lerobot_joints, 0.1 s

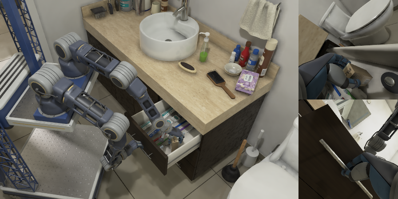R joints 16 109 -3 90 -61 -99 -15, 587 -62 64, 54 54 -64, 45 45 77, 0, tips 13 35 103, 17 41 105, 4 36 102, -11 40 103. L joints -29 86 -14 74 63 -13 -18, 789 -28 92, 0 0 -100, -97 -26 0, 48, tips 13 -9 105, 18 -70 106, 3 -70 105, -10 -71 102. Torso joints 484. Camera 775 -931 1325, -10 70 -71, 99 15 0
{"right_j1.pos": 15.6, "right_j2.pos": 109.1, "right_j3.pos": -2.7, "right_j4.pos": 89.9, "right_j5.pos": -61.0, "right_j6.pos": -98.8, "right_j7.pos": -15.3, "right_grip.pos": 0, "right_thumb_x.pos": 12.9, "right_thumb_y.pos": 35.1, "right_thumb_z.pos": 103.3, "right_index_x.pos": 17.4, "right_index_y.pos": 41.2, "right_index_z.pos": 104.9, "right_middle_x.pos": 3.7, "right_middle_y.pos": 36.4, "right_middle_z.pos": 102.4, "right_ring_x.pos": -10.6, "right_ring_y.pos": 40.3, "right_ring_z.pos": 102.6, "left_j1.pos": -29.3, "left_j2.pos": 86.2, "left_j3.pos": -14.0, "left_j4.pos": 73.5, "left_j5.pos": 63.0, "left_j6.pos": -13.5, "left_j7.pos": -18.5, "left_grip.pos": 60, "left_thumb_x.pos": 12.5, "left_thumb_y.pos": -8.6, "left_thumb_z.pos": 104.8, "left_index_x.pos": 17.7, "left_index_y.pos": -69.7, "left_index_z.pos": 105.8, "left_middle_x.pos": 3.3, "left_middle_y.pos": -69.5, "left_middle_z.pos": 105.3, "left_ring_x.pos": -10.1, "left_ring_y.pos": -70.5, "left_ring_z.pos": 102.4, "t1.pos": 484.0}

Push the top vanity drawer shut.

{"right_j1.pos": 15.6, "right_j2.pos": 108.8, "right_j3.pos": -2.8, "right_j4.pos": 90.5, "right_j5.pos": -60.9, "right_j6.pos": -98.9, "right_j7.pos": -15.6, "right_grip.pos": 0, "right_thumb_x.pos": 18.8, "right_thumb_y.pos": 67.2, "right_thumb_z.pos": 83.3, "right_index_x.pos": 14.8, "right_index_y.pos": 20.4, "right_index_z.pos": 93.3, "right_middle_x.pos": 4.6, "right_middle_y.pos": 29.2, "right_middle_z.pos": 97.3, "right_ring_x.pos": -10.0, "right_ring_y.pos": 37.7, "right_ring_z.pos": 101.5, "left_j1.pos": -29.4, "left_j2.pos": 81.3, "left_j3.pos": -13.7, "left_j4.pos": 78.3, "left_j5.pos": 61.4, "left_j6.pos": -13.6, "left_j7.pos": -18.0, "left_grip.pos": 64, "left_thumb_x.pos": 12.4, "left_thumb_y.pos": -7.0, "left_thumb_z.pos": 104.7, "left_index_x.pos": 17.7, "left_index_y.pos": -71.0, "left_index_z.pos": 105.8, "left_middle_x.pos": 3.3, "left_middle_y.pos": -71.0, "left_middle_z.pos": 105.3, "left_ring_x.pos": -10.1, "left_ring_y.pos": -72.1, "left_ring_z.pos": 102.3, "t1.pos": 484.4}
